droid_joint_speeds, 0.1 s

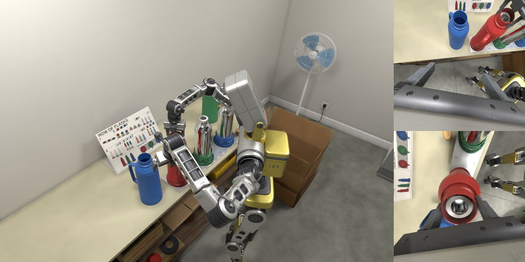R joints 111 26 -99 90 -71 90 155, 456 -85 1132, 0 0 -100, -100 3 0, 71. L joints 138 64 -103 105 -59 89 -5, 405 245 1279, 27 -32 -91, -77 -64 0, 110. Torso joints 482. Base. Camera 146 980 2106, 13 -75 -64, -98 -18 0

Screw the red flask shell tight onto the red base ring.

[0.00, 0.00, -0.01, -0.01, 0.00, 0.00, 0.12, 0.44, 0.00, 0.00, 0.00, 0.00, 0.00, 0.00, 0.00, 0.00, 0.000, 0.000, 0.000, 0.00]
